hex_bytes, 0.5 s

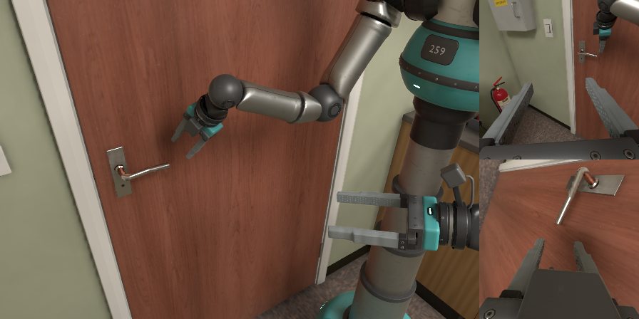R -141 468 784, -49 78 38, -66 -62 43, 45. L 162 397 449, -92 18 35, 36 1 93, 80. Camera 1558, 0 54 84, 100 0 0

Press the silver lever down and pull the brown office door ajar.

9A685A98BA687EABA3715800800800800800800000
